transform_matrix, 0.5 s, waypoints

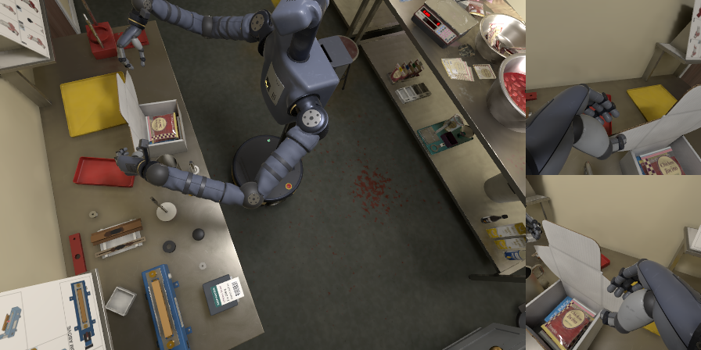R 588 -294 1159, -1 55 -83, 99 13 7, 28, tips 15 25 125, 21 68 125, 4 68 125, -12 69 121, -28 71 109. L 694 52 1128, -10 -76 -64, -99 13 0, 28, tips 15 -25 124, 21 -68 125, 4 -69 125, -12 -69 121, -28 -71 109. Base. Camera 493 570 2062, -22 -27 -94, -92 36 11
right matrix: -0.150 0.989 -0.010 0.588 0.822 0.130 0.554 -0.294 0.549 0.075 -0.832 1.159; gripper: 0.028; thumb: 0.015 0.025 0.125; index: 0.021 0.068 0.125; middle: 0.004 0.068 0.125; ring: -0.012 0.069 0.121; little: -0.028 0.071 0.109
left matrix: -0.085 -0.991 -0.102 0.694 -0.636 0.133 -0.760 0.052 0.767 0.000 -0.642 1.128; gripper: 0.028; thumb: 0.015 -0.025 0.124; index: 0.021 -0.068 0.125; middle: 0.004 -0.069 0.125; ring: -0.012 -0.069 0.121; little: -0.028 -0.071 0.109
base: 0.000 0.000 0.000

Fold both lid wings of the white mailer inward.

right matrix: 0.075 0.993 0.090 0.636 0.657 -0.117 0.745 -0.341 0.750 0.004 -0.661 1.135; thumb: 0.015 0.026 0.124; ring: -0.012 0.069 0.122
left matrix: -0.086 -0.991 -0.102 0.694 -0.636 0.133 -0.760 0.052 0.767 -0.001 -0.642 1.128; little: -0.027 -0.071 0.109
